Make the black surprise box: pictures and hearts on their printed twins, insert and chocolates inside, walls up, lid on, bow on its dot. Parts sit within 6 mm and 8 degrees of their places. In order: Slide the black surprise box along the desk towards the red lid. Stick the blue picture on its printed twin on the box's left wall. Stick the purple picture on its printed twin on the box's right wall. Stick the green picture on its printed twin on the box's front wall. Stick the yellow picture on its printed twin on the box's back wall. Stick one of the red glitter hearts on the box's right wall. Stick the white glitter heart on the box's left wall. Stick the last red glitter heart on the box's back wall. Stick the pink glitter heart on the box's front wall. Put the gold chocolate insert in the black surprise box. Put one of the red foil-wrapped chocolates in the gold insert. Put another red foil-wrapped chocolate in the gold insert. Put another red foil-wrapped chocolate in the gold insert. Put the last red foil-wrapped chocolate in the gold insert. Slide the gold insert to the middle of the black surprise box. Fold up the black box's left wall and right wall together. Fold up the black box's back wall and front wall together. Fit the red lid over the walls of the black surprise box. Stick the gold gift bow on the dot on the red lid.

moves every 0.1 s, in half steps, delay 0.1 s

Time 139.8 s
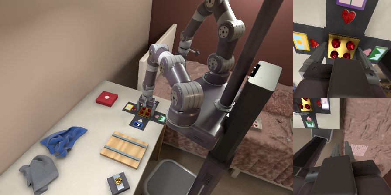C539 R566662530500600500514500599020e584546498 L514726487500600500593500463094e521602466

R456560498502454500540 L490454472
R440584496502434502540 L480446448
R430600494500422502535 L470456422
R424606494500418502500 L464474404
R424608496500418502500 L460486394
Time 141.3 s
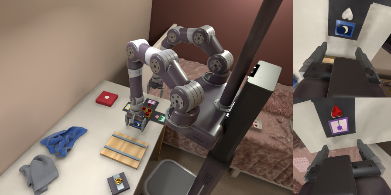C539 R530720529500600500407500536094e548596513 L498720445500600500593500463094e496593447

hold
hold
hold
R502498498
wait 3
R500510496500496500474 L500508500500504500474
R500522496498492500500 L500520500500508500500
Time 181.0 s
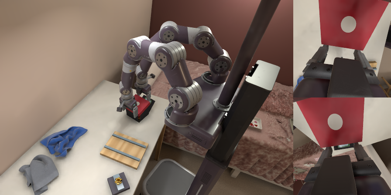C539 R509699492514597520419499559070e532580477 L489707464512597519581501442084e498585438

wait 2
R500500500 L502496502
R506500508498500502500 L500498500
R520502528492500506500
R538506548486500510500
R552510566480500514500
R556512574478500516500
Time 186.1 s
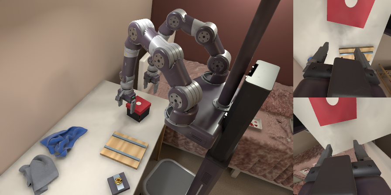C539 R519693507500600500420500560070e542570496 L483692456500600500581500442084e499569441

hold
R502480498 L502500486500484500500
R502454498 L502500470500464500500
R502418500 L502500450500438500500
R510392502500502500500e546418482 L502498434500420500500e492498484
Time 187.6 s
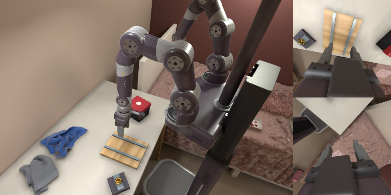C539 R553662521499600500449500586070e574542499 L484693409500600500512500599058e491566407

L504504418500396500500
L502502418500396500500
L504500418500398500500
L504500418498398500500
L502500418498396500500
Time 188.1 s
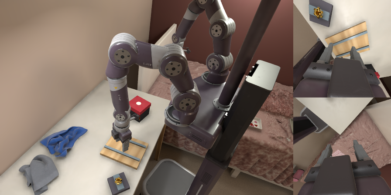C539 R553662521500600500448500586070e574542498 L484694387500600501427500569058e486567387

L500500418498396500500
L500500418498398500500
L500502418500398500500
L502518420500400500500e506520430
L502538426500406500500e496540432
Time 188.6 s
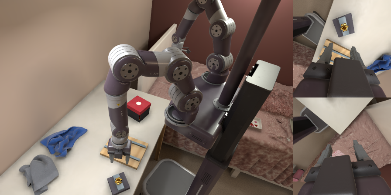C539 R552662522500600500448500586070e574542498 L484695366500600500401500483058e489569368

L500560450498436502500e484562446
L498572476498470502500
L500558494
L502534500
hold
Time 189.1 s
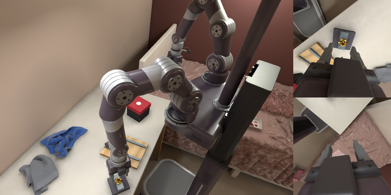C539 R552662521500600500449500586070e574542498 L484710359500600500411500454058e485583360

L502502500500500500500
L500498500
hold
hold
hold
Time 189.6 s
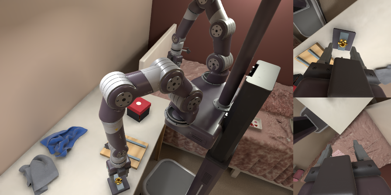C539 R552662521500600500448500586070e574542498 L484710359500600500411500454058e485583360

hold
hold
R504500504
hold
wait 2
L500512498
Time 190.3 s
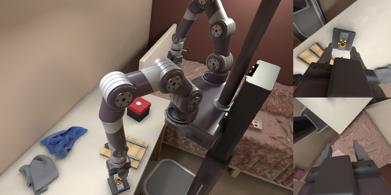C539 R553662522500600500448500586070e574542498 L484710359500600500411500454058e485583360

L500526496
L500538498
L500540500
L502528500
L502512500
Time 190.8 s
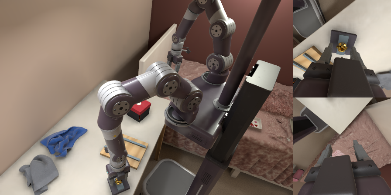C539 R552662522500600500449500586070e574542498 L484719359501600500411501454058e483592359

L502502500
hold
hold
L502498500500500502478
hold
hold
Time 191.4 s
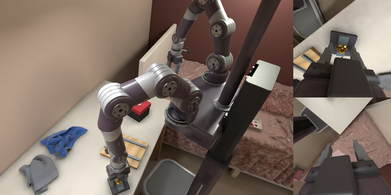C539 R553662522500600500448500586070e574542498 L484719359500600500411500454039e483593358

L502498500500500500495
hold
hold
hold
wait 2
L502476500
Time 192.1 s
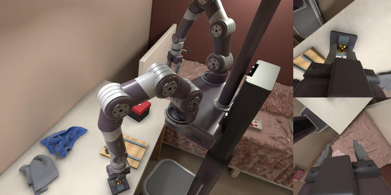C539 R553662522500600500448500586070e574542498 L484719359500600500411500454034e483593358

L502448500
L500408500
L502382506500504500500
L508382534500522500500
L514404570500544500500
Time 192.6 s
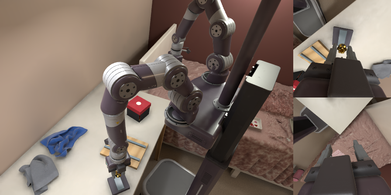C539 R553662522500600500448500586070e574542498 L484697361499600500409499460034e489570364

L516442608500566498500
L520476634500582498500
L524496646500590498500
L526498646502592498500
L526498644502592498500
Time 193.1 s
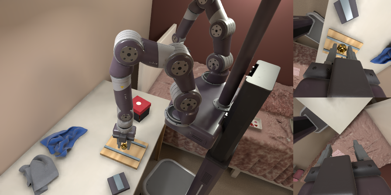C539 R552662522500600500448500586070e574542498 L488689394500600499404500528034e490563395

L526496644502592500500
L524496644504592500500
L524498646504592500500e544500618
Re498498502 L522498644502592500500e542502614
L522500642500592500500e546508600
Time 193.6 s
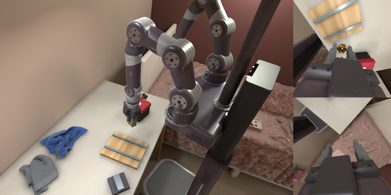C539 R553662522500600500448500586070e574542499 L494688432500600500454500589034e501562427

Re504504498 L522502642502592500500e552514584
L526502642502592500500
L526498646502592498500
L524498644502590500500
L520506624502576500500
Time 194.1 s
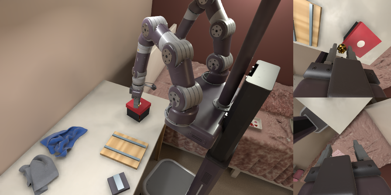C539 R553662522500600500448500586070e574542498 L500688472499600499539501592034e513567447

L516516596502560498500
L510522556502536498500
L504522522504516500500
L500514502
L500504498
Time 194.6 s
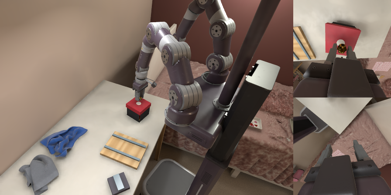C539 R553662522500600500448500586070e574542498 L501693483500600500559501581034e516574454

hold
hold
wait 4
L500498496
hold
hold
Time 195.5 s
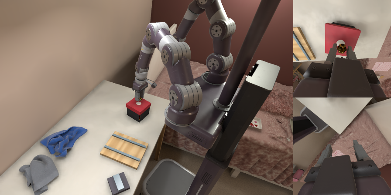C539 R553662522500600500448500586070e574542498 L501693483500600500559500581034e516574454

hold
L500510494
L498522492
L498532490
L498534492500500498500
L500526494
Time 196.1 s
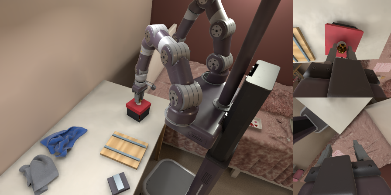C539 R553662522500600500448500586070e574542498 L501699481500600500559500581034e514579455

L502512496500500500516
L502504498
hold
hold
L500492498
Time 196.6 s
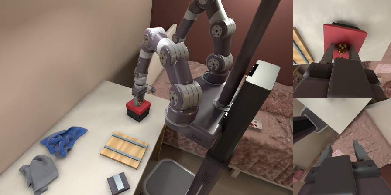C539 R553662522500600500448500586070e574542498 L501701481500600500559500581050e514581456

L500472498
L500454498
L500464498
hold
hold
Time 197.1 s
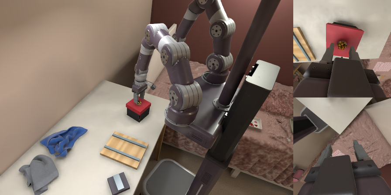C539 R553662522500600500448500586070e574542498 L501695481500600500559500581050e515575454

L500498498500500500462
hold
L502498496
hold
L502500498
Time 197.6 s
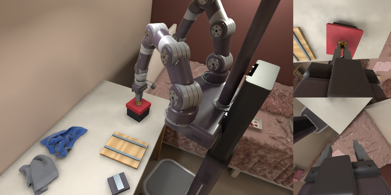C539 R553662522500600500448500586070e574542498 L501695481500600500559500581012e515575453

L500508498
L500516498
L500514498
hold
hold
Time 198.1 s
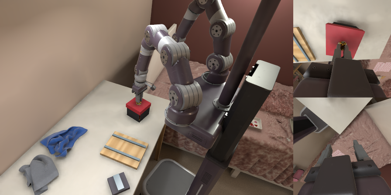C539 R553662522500600500448500586070e574542498 L501696481500600500559500581012e514577454

hold
L500482496
L496458488500500500540
L482434456500500500540
L468428414500500500540
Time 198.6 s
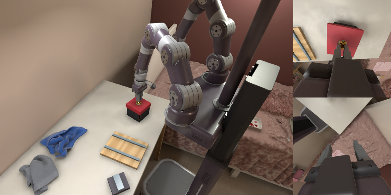C539 R553662523500600500448500586070e574542498 L500691480500600500559500581039e514570450

L454444384500500500518
L446466370
L450482376
L458486394
L472490426
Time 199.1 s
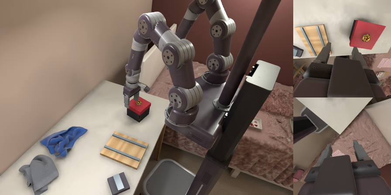C539 R553662522500600500449500586070e574542498 L488681451500600501559499581070e505558431

L486494458
L494496480
hold
hold
hold
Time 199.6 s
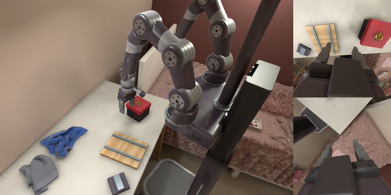C539 R553662522500600500448500586070e574542498 L485680443500600500559500581070e504557427

hold
hold
hold
hold
hold
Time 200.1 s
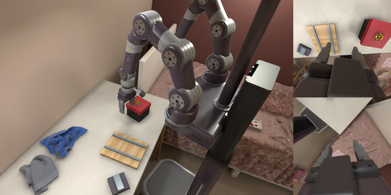C539 R553662522500600500448500586070e574542498 L485680443500600500559500581070e504557428

hold
hold
hold
hold
hold
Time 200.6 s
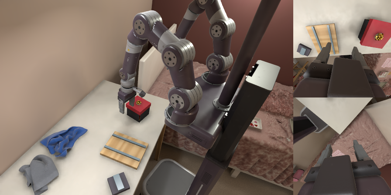C539 R553662522500600500448500586070e574542498 L485680443500600500559500581070e504557428

done
